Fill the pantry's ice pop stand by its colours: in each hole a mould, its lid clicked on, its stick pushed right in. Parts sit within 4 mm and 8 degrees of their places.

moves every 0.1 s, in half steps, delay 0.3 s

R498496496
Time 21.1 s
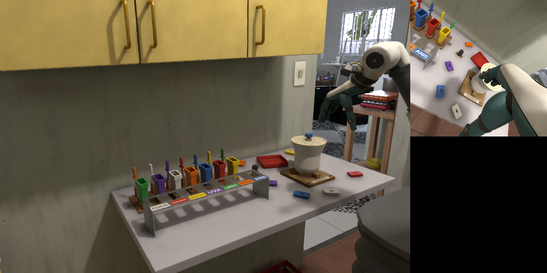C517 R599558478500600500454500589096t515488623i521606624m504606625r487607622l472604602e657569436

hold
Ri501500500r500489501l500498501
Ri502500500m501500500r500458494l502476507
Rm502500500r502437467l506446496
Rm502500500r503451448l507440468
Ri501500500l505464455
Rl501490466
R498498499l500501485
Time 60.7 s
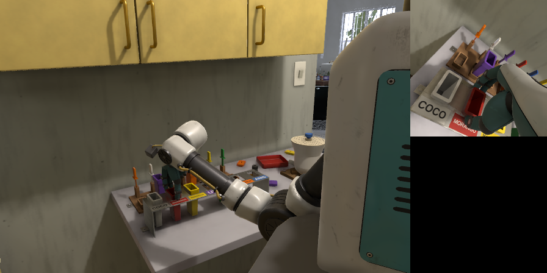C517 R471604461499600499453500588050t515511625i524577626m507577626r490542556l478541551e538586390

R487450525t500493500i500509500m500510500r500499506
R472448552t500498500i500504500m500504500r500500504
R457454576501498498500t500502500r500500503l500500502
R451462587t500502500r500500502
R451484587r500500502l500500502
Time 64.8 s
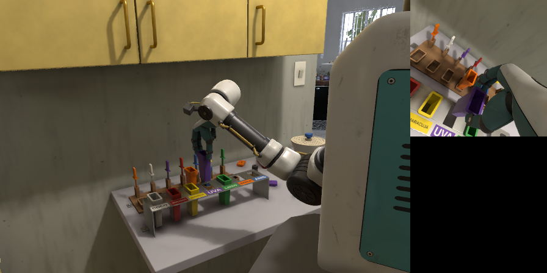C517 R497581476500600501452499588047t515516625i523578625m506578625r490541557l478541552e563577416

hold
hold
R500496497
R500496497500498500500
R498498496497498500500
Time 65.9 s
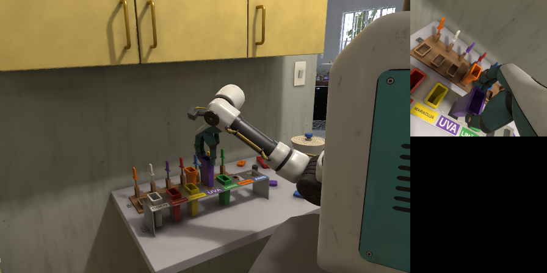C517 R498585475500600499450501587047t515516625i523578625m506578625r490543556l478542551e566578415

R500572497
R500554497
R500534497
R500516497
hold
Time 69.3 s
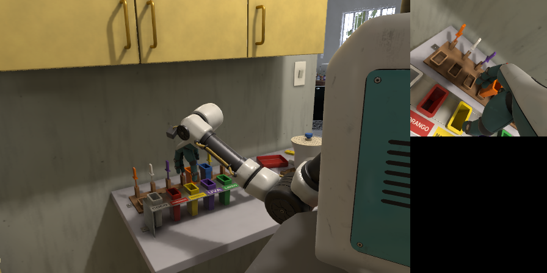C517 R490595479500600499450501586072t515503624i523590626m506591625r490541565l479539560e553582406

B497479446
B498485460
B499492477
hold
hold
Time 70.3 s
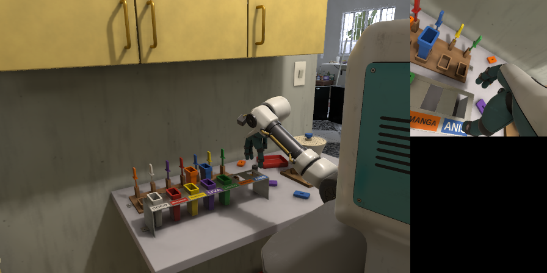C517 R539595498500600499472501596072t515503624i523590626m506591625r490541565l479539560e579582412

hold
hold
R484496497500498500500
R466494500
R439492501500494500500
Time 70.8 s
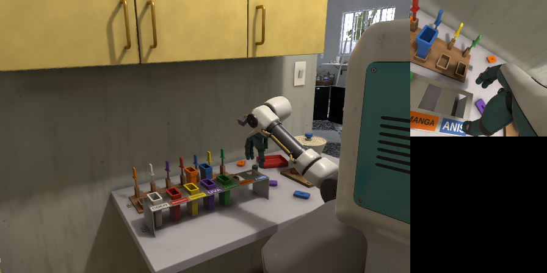C517 R540595499499600499472501596072t515503624i523590626m506591625r490541565l479539560e580582412

R419492503501492498500
R401492503501488498500
R392492504503488500500
R390490504502486501500
R390492504500486500500
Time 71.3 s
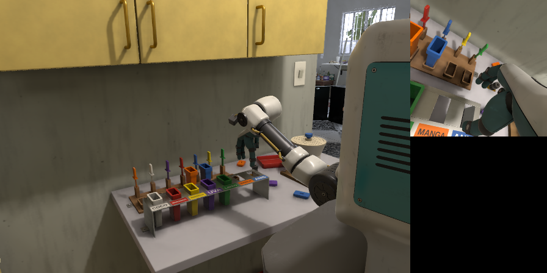C517 R525595500500600499467501595072t515503624i523590626m506591625r490541565l479539560e567577412

R391492505500486500500
R392496504503486500500
R395502503503488500500
R402508501502490501500
R423510501502492501500
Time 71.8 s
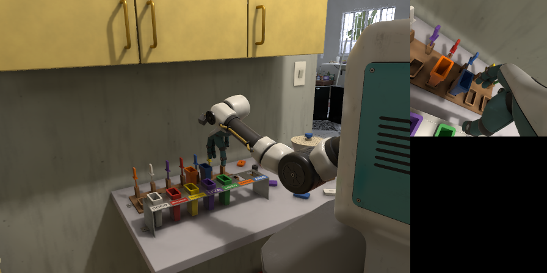C517 R502594501500600498458502591072t515503624i523590626m506591625r490541565l479539560e550565414

R448510500502494501500
R473506498
hold
hold
R501496498
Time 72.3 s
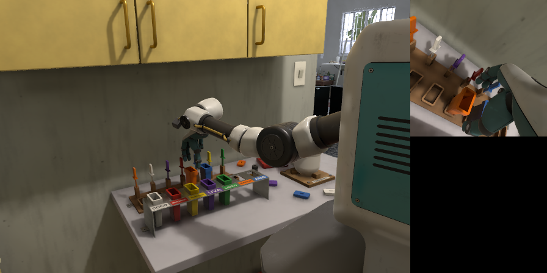C517 R483597502501600499451501587072t515503624i523590626m506591625r490541565l479539560e541552417

hold
hold
R501510498t500505500i500496500m500495500
R501524498500502500500
R501532498t500505500i500496500m500495500
R501528498t500505500i500496500m500495500
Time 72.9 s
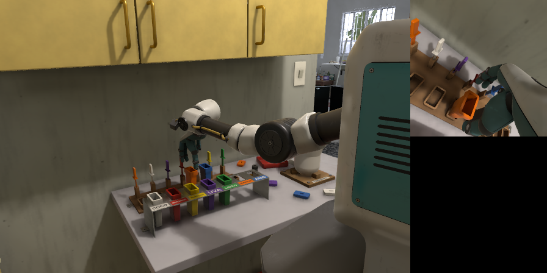C517 R482597503500600500451500587070t515504624i523589626m506589625r490541565l479539560e541551417

R500518497i500496500m500495500
R501510496t500504500i500495500m500495500
Rt500504500i500495500m500495500
Rt500504500i500495500m500495500
Rt500504500i500495500m500498500
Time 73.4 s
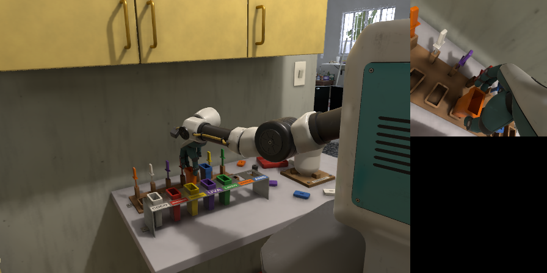C517 R482604503500600499452501588055t515512624i523582626m506581625r490541565l479539560e541551417

R500496497t500499500i500495500m500501500
Rt500507499i500497499m500496499l500500499
R500492497t501523496i499491498m500489497r500500498l500500498
R501478496t503536491i499485497m500483495r500500497l500500497
R501460496t503537490i498483497m499482495r500500497l501500497
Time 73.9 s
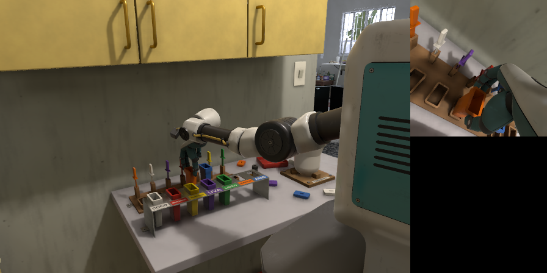C517 R482604503500600499452501588050t515512624i524577626m506578625r490541565l479539560e541551417

R501432496t504537489i498481496m499480494r500500497
R504408495r500500497l501501497
R514392493
R529388488t503537489r500500497l500500498
R547396482l500500498
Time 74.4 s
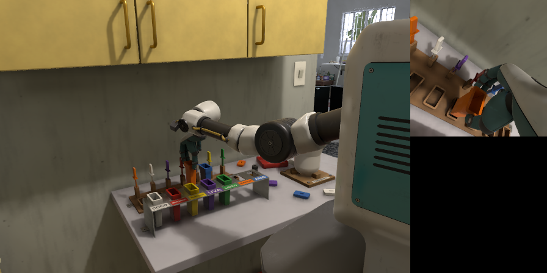C517 R482593503500600500452500588047t516515624i523577625m506577625r490541561l479539555e541551417

R563408477
R584436471r500501498l500501498
R598466467
R606500464
R603522464t502537489r499501499l500501499
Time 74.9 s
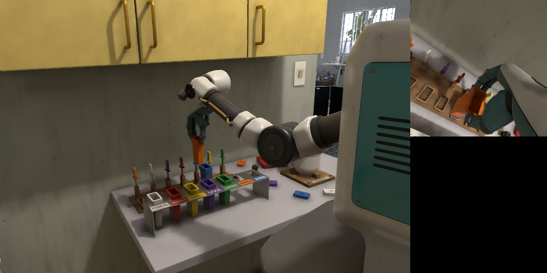C517 R496571498500600500452500588047t516515624i523577625m506577625r490541557l479540552e544556417

R596542466
R588550470
R569546474
R548534483
R525518489
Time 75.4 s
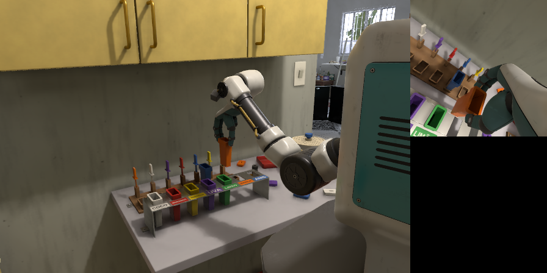C517 R518577492500600500452500588047t515515624i523577625m506577625r490542556l478541551e559573412

hold
hold
hold
R500500497
R500504497500500497500
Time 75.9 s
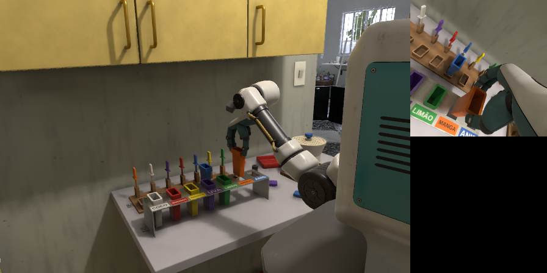C517 R524582489500600500452500588047t515516624i523577625m506577625r490542556l478541551e566578410

R500516497
R498528496
R498552496
R500570497
R500578497
R500570497
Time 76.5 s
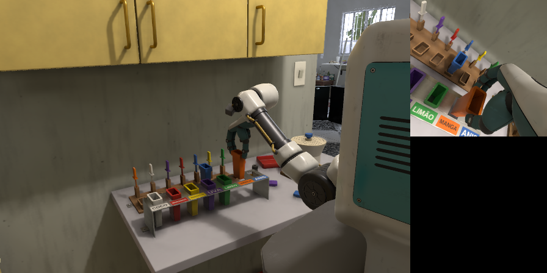C517 R524586489501600499452501588047t515516624i523577625m506577625r490542556l478541551e566580408

R500552497
R500536497
R500516497
R500504497
hold
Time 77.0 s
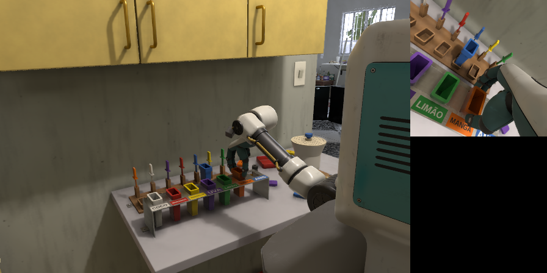C517 R524603489502600499452502588047t515516624i523577625m506577625r490542556l478541551e570584404

hold
Rt501520497i500490499m500490498
R500498497t500501500i500500501m500499500
R500496497t500498500i500502500m500502500
R500492497t500497500i500505500m500504500
R497480497t500491500i500511500m500511500r500499502l500499501
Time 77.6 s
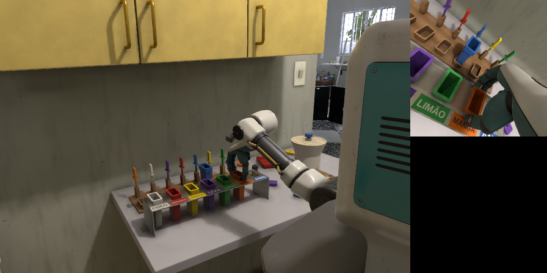C517 R524604489501600500452501588050t515513625i523577626m506577625r490542556l478541551e570584404

R492464504t500488500i500515500m500514500r500497503l500498505
R468454520t500492500i500507500m500508500r500499506
R441456539t500498500r500500504
R418464554m500499500r500499503l501500502
R409472562502500501500r500500502l501500502
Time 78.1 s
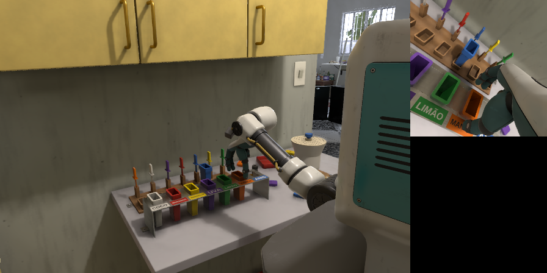C517 R522599491501600499452501588075t515502625i523592626m506591625r490540560l478539555e567582406

R410484563t500501500r500500502
R416494560r500500502l500500502
R433506546502502501500r500500502
R453512531l500500502
R474510515r500501501l501500501
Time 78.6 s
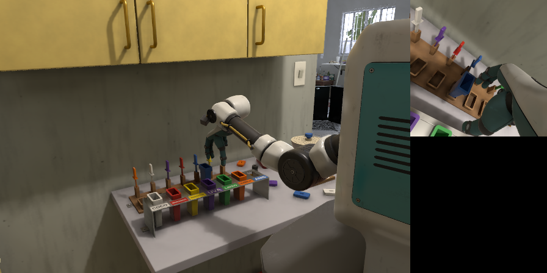C517 R502595506501600499452501588072t515503625i523590625m506590625r490540564l478539558e552563418

hold
R498498499r500500501
R501498496502500501500
hold
hold
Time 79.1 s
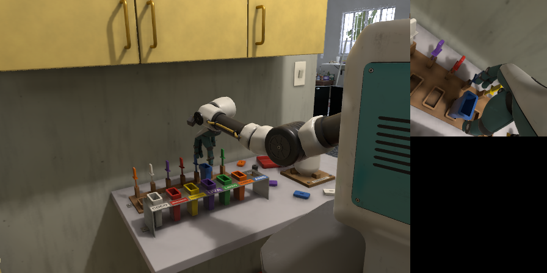C517 R496597510501600499453501588072t515503625i523590625m506590625r490540566l479539559e548555421

R500496497
R500504497t500504500i500496500m500495500
R500518497500498500500
R501528496t500504500i500496500m500495500
R501532496t500504500i500495500m500495500
R501524496t500504500m500495500
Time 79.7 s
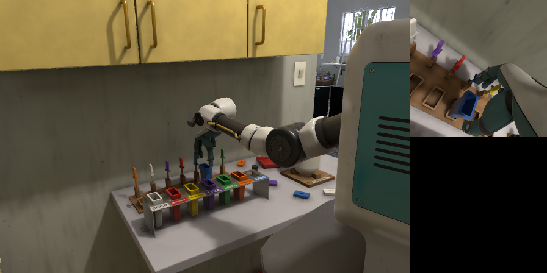C517 R495598510500600500452500588068t515505625i523588625m506588625r490540566l479539559e548556421

R500514497t500504500i500495500m500495500
Rt500504500i500495500m500495500
Rt500504500i500495500m500495500
Rt500504500i500495500m500495500
Rt500499500i500495500m500500499
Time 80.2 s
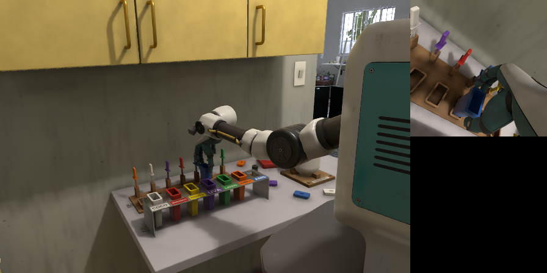C517 R496604510500600500452501588055t515511625i523581625m506580625r490540566l479539559e549556421

Rt500506500i500497500m500497499
Rt501522497i499492499m500490498r500500498l500500498
R500486497t503536492i499486497m500484496r500500497
R501470496t503538489i499482496m499482494r500500497l501500497
R503444497t503539488i498480495m499480493r500500497
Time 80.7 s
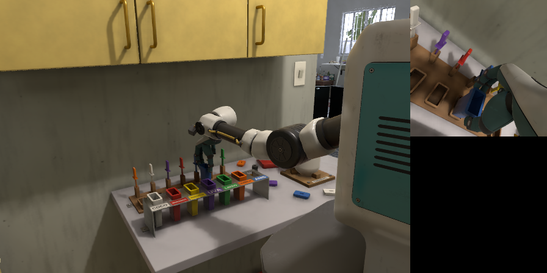C517 R496604510500600500452500588050t515512625i523576626m506577625r490540566l479539559e549556421

R507420495t503538489m499479493r500500497l501501498
R528408498r500500497l500500498
R562416497r500500497l500500498
R591434498
R605442497m500480494r500501497l500501498
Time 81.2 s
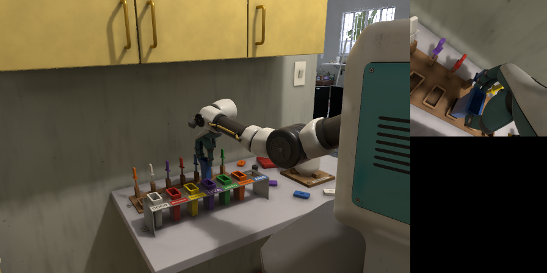C517 R496593510500600500452500588047t515514625i523576625m506576625r490540561l479540555e549556421

R608452489
R609464476
R604482460r500501499l500501498
R593502445
R573516441
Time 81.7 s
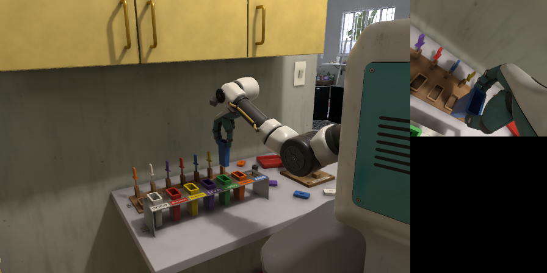C517 R518579509500600500452500588047t515514625i523576625m506576625r490540557l479540553e563566423

R552522447m499480493r499501499
R529518462
hold
R502500494
hold
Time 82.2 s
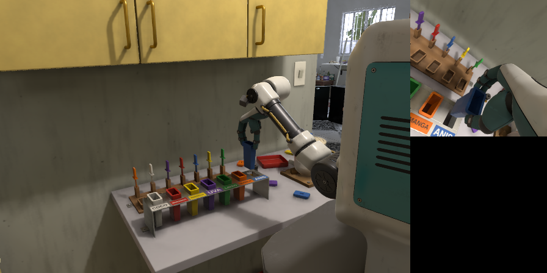C517 R537581498500600500452500588047t515514625i523576625m506576625r490542556l478541551e579578418

hold
hold
hold
R498498496500498500500
R497504497501496498500
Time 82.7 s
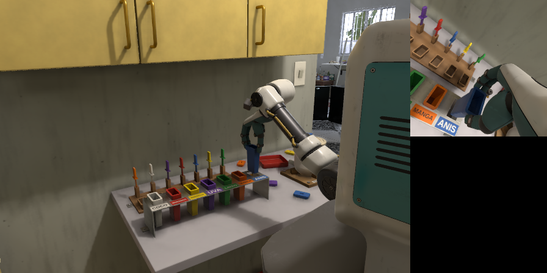C517 R537582497500600500452500588047t515514625i523576625m506576625r490542556l478541551e580578418

R497514497
R500528497
R500550497
R500570497
R500580497
R500572497
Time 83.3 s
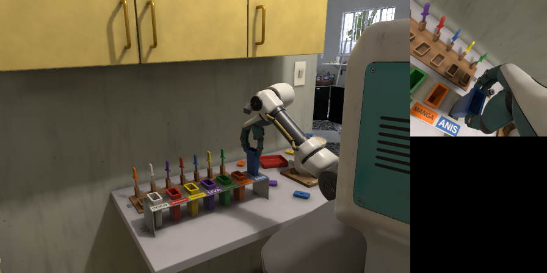C517 R537588497501600500450500587047t515514625i523576625m506576625r490542556l478541551e581580416

R500554497
R498534496
R498516496
hold
Rt502539489i499481496r500501500
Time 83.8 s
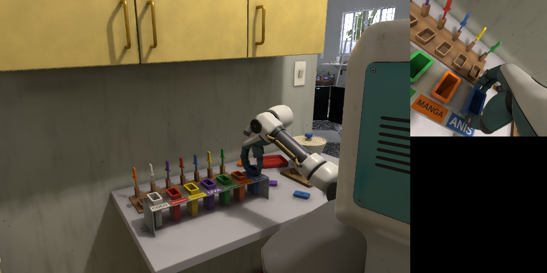C517 R537603497501600500450500587047t515514625i523576625m506576625r490542556l478541551e583584410

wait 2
Rt500520496i500490498m500490497
R500498497t501500500i499500500m500499500r500499500
R500496497t500498500i500502500m500502500
R501492496t500497500i500505500m500504500
R504476495t500492499i500511500m500511500r500499502l500499501
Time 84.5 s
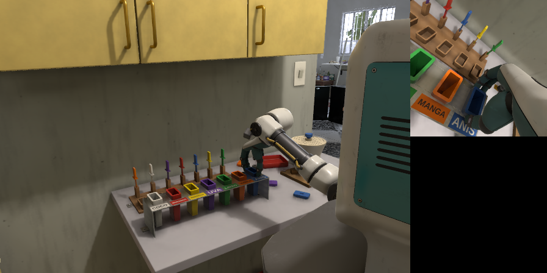C517 R537604497500600500450500587049t515512624i523576625m506576625r490542556l478541551e583584410

R514460496t500489499i500515500m500514500r500498503l501498505
R545452493500492500500t500493500i500509500m500509500r500499506l500499504
R581460487500484500500t500499501l500499503
R614482483502472501500i500499500l500500502
R620506481502466501500t500502500r500500502
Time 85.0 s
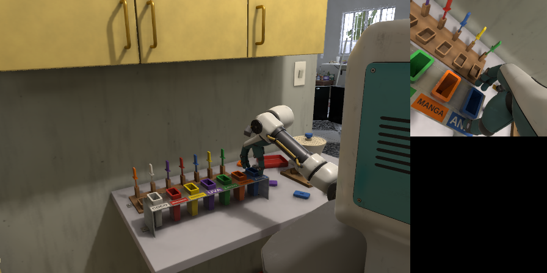C517 R539600497501600500450500587072t515502624i523590626m506589625r490540559l478540554e586583412

R610538480500462503500r500500502l501500502
R598560480500462503500r500500502
R587578484500462503500r500500502l500500502
R578580487500466503500r500500502l500500502
R563570490499474502500
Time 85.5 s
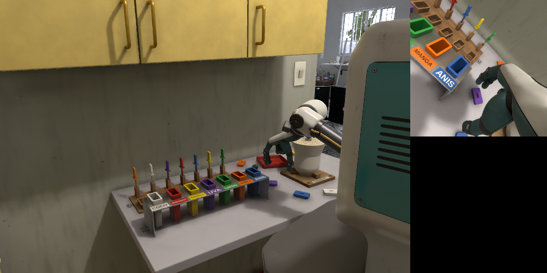C517 R566603493500600501428499570072t515504624i523590625m506590625r490540564l479539557e629575413

R545552493500482500500
R524528497i501500500
R510510498
hold
hold
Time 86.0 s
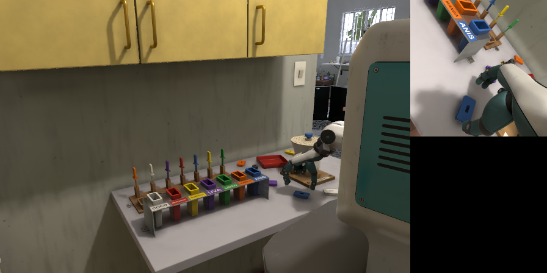C517 R579618491498600501416498554072t515504624i523590625m506590625r490540566l478539559e643566410

hold
hold
hold
R496498499
hold
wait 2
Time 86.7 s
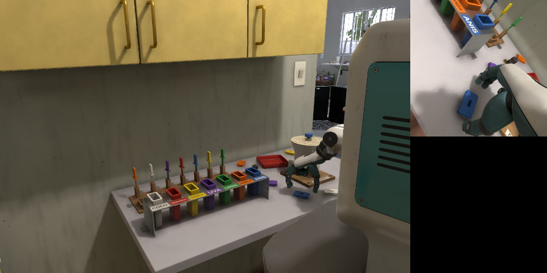C517 R580618491498600501416498554072t515504624i524590626m506590625r490540566l478539559e643566410

R500510497t500505500i500496500m500495500
R500522497499498502500
R500530497t500505500i500495500m500495500
R498526499t500505500i500495500m500495500
R498518499i500495500m500495500
R498508499t500504500i500495500m500495500
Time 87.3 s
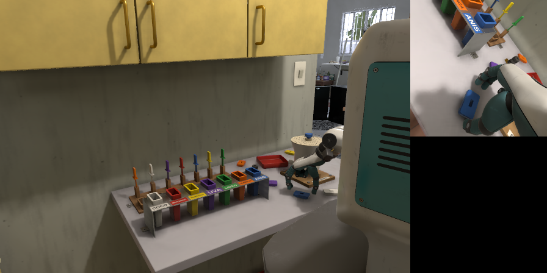C517 R580621491498600501415498553064t515508624i524587625m506586625r490540566l478539559e641569410

Rt500504500i500495500m500495500
Rt500504500i500495500m500495500
R500496497t500499500i500495500m500498500
R498494499t500506500i499497500m500497499
R496482499t501521497i499492499m500491498r500500497l501500498
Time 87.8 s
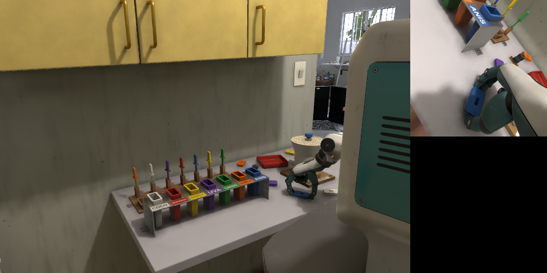C517 R580625491498600501415498553051t515513624i524579626m506579626r490540566l478539559e640570409

R490464499501502498500t503535491i498486497m500485495
R476440501501506498500t503538489i498482496m500483494r500500497l501500497
R462424502500512500500t503538489i498480495m500480494r500500497
R448410506500520500500i499479495r500500497l500500498
R440408507500526500500m499480494r500500497l500500498
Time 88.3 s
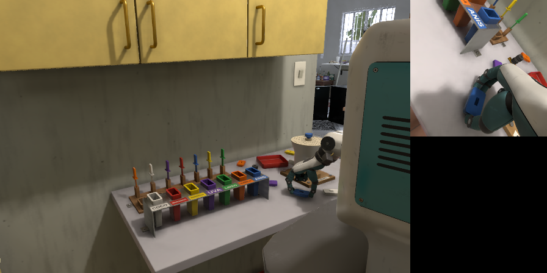C517 R579621491498600501416498554047t515515624i523577626m506577625r490540564l479539557e641569410

R431408507500532500500i498481496r500500497l500501498
R425418508500534500500
R413442510500534500500r500501497l500501498
R399470512500534500500
R394494511500532500500
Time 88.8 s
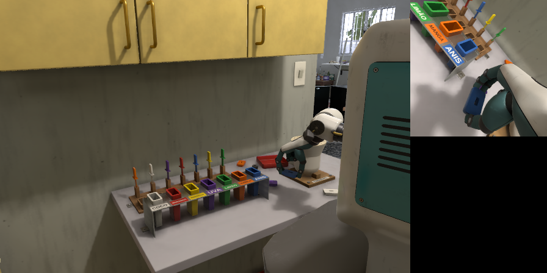C517 R566601493498600501428498569047t515515625i524576625m506576625r490540559l479540554e627575414

R399504509501528498500r500501499l500501499
R418508507500520497500
R441506505501514498500
R470502501r499501499l500500499
hold
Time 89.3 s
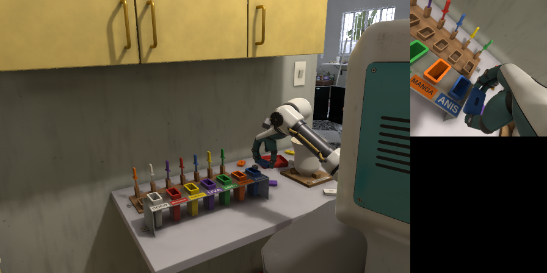C517 R543596496498600501448498585047t515515625i523577625m506576625r490541557l478541552e589584412

hold
R500498497500500500500
hold
hold
R498500499498498499500
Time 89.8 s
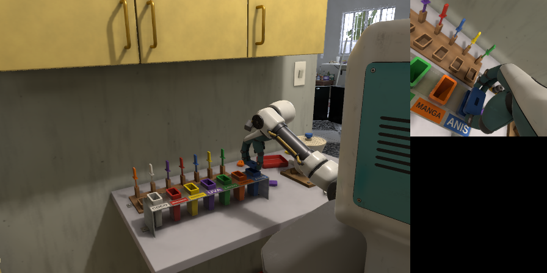C517 R538597496499600502452498588047t515515625i523577625m506576625r490542556l478542551e584583411

R498502499
R498508499498498499500
R498512496
R498516496
R500516497
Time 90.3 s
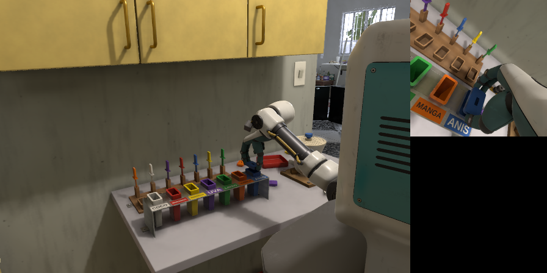C517 R537598497499600501451499587047t515515625i523577625m506576625r490542556l478542551e583583411

R500510497
hold
R500502497
hold
hold
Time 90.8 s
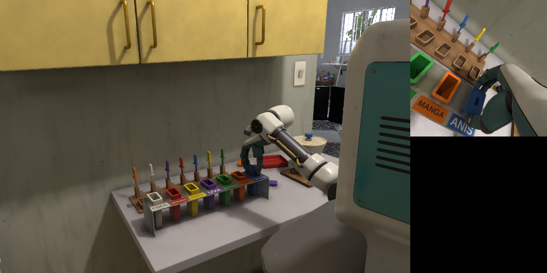C517 R537602497499600501451499587047t515515625i523577625m506576625r490542556l478542551e584584410

R500516497
R500530497
R500540497
R501548496
R501548496497500497500
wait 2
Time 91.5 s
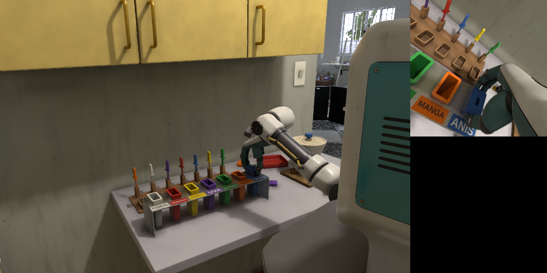C517 R537602497499600502451497587046t515514624i523576625m506576625r490542556l478542551e584584410

hold
R501528496t501521497i499491499m500491498
R501512496t500501500i500500501m500500501
R501500496t500498500i500502500m500502500
R501488496t500496500i500504500m500504500
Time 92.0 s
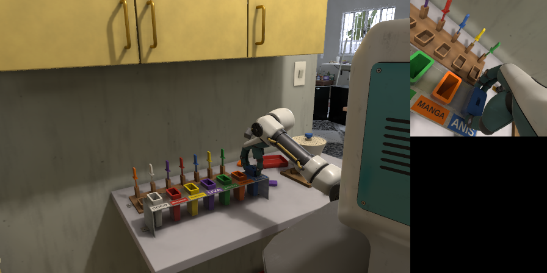C517 R537603497499600503451497587047t515514624i523576625m506575624r490542556l478542551e584584410

R502468494t500491500i500510500m500510501r500499502l500499501
R508454494500498500500t500489500i500513500m500514501r501497503l501497503
R539454494500490500500t500494500i500509500m500509500r500499506l501498505
R575464495500482500500t500499500r500500504
R605484497500472500500r500500503
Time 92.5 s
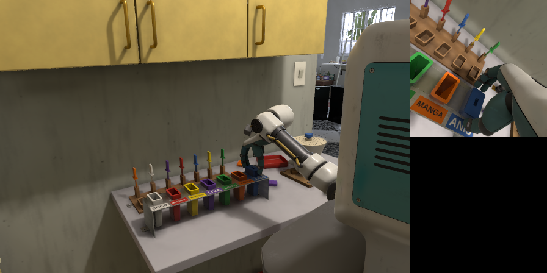C517 R538598496500600500450499587072t515502624i523589625m506589625r490540558l478539553e584583411

R612502495500464500500r500500502l500501503
R609518492500460500500r500500502
R599526491499460502500r500500502l500500502
R593532492499460502500r500500502
R589536494500460503500r500500502l501500501
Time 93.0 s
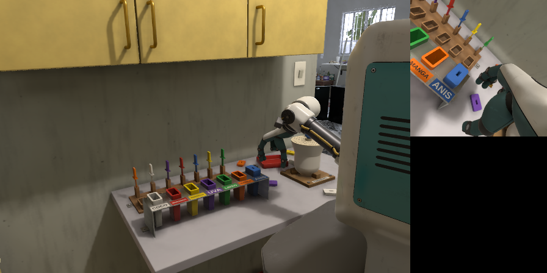C517 R560597496500600501432499573072t515503624i523590625m506590625r490540563l478540558e617577416

R589538494502460501500l501500501
R590540495502462501500
R592540496499462502500
R593542495499462502500
R593542495499462502500
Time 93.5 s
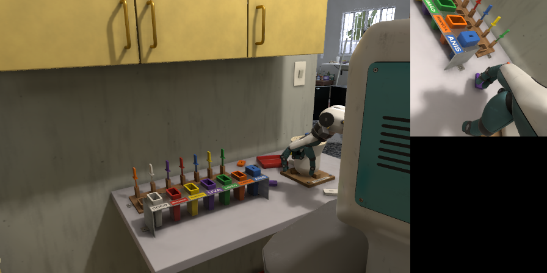C517 R581606495499600501412499547072t515503624i523590625m506590625r490540566l479540559e646557416

R592542493500464500500
R575534495500470500500
R555522494500478500500
R529512493
hold
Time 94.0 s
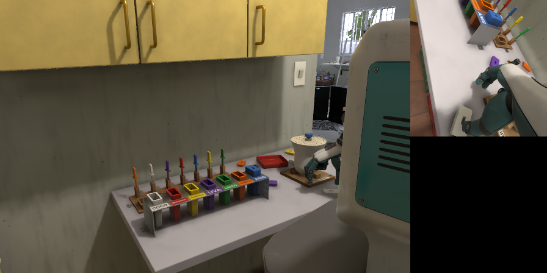C517 R603616494498600500402498520072t515503624i523590625m506590625r490540566l479540559e651549418

hold
R498496499
hold
hold
R498510499t500505500i500495500m500495500
